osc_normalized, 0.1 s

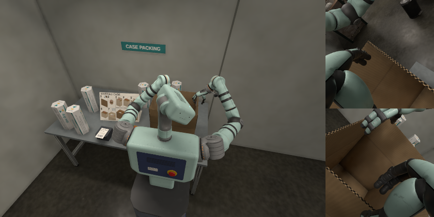R 472 -169 472, 0 0 -100, 2 100 0, 38, tips 13 14 104, 18 65 106, 4 65 105. L 397 -3 471, 0 1 -100, 19 98 1, 81, tips 13 31 89, 18 -110 90, 4 -110 91. Base. Camera -449 -87 1157, 75 15 -64, 20 -98 0

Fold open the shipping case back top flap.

[0.001, -0.001, -0.066, 0.000, 0.000, 0.000, 0.04, 0.000, 0.000, 0.000, 0.000, 0.000, 0.000, 0.000, 0.000, 0.000, -0.011, -0.040, -0.096, 0.000, 0.000, 0.000, -1.00, 0.000, 0.000, 0.000, 0.000, 0.000, 0.000, 0.000, 0.000, 0.000, 0.000, 0.000, 0.000]
